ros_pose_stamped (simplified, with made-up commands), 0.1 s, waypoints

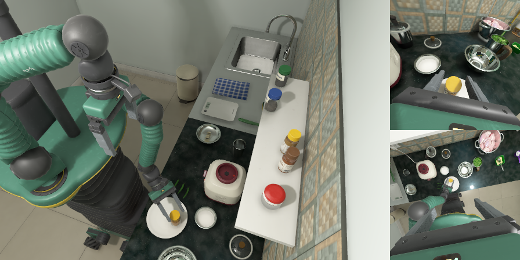R 380 -113 728, 0 0 -100, 0 -100 0, 110. L 468 -81 118, 63 -43 -65, -56 -83 0, 61. Camera 671 -418 1221, -19 59 -79, 95 30 0
right_pose: {position: {x: 0.3796, y: -0.1128, z: 0.7283}, orientation: {x: -1.000, y: 0.000, z: 0.001, w: 0.001}}
right_gripper: {position: 0.1100}
left_pose: {position: {x: 0.4679, y: -0.0806, z: 0.1177}, orientation: {x: 0.867, y: -0.267, z: 0.403, w: 0.122}}
left_gripper: {position: 0.0613}

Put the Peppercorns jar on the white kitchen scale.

right_pose: {position: {x: 0.3789, y: -0.1124, z: 0.7287}, orientation: {x: -1.000, y: 0.000, z: 0.000, w: 0.000}}
left_pose: {position: {x: 0.4728, y: -0.0619, z: 0.1722}, orientation: {x: 0.866, y: -0.268, z: 0.404, w: 0.123}}
